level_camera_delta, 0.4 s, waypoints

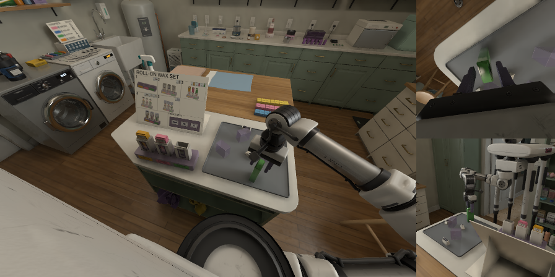R 197 460 283, 0 100 -1, -81 1 59, 46. Base. Camera 564, 0 74 68, 100 0 0

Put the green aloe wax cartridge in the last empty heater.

R500500500500500500466
